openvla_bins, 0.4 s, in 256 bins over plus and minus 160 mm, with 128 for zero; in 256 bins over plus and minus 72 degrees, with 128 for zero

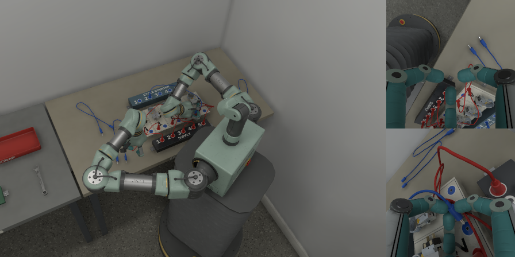R 27 -102 1883, 62 -2 78, -37 88 31, 9, tips 0 -12 131, 13 7 132, -11 3 131. L -262 97 1558, -12 56 82, -99 -7 -9, 24, tips 0 20 133, 17 -10 132, -17 -10 133. Base. Camera 1540, 11 -57 -81

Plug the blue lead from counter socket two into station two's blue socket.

123 134 137 130 128 130 0 128 128 128 128 128 128 128 128 128 128 128 128 128 128 128 43 128 128 128 128 128 128 128 128 128 128 128 128
